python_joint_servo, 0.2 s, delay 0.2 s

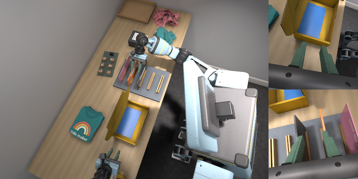R joints 102 32 -37 66 -87 102 -60, 630 -224 162, -1 64 -77, 100 2 0, 40. L joints 102 62 -46 90 -63 92 -52, 530 313 206, 6 -67 -74, -100 -10 1, 30. Torso joints 339. Base. Camera 376 282 1126, 20 -35 -92, -92 -38 -5
right.servo_j([1.774, 0.564, -0.649, 1.159, -1.519, 1.777, -1.054])
right.gripper.move(0.040)
left.servo_j([1.778, 1.077, -0.807, 1.579, -1.105, 1.607, -0.907])
left.gripper.move(0.030)
torso.move(0.339)
base.move(0.000, 0.000, 0.000)

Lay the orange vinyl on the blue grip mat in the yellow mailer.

right.servo_j([1.889, 0.531, -0.684, 0.848, -1.559, 1.822, -1.273])
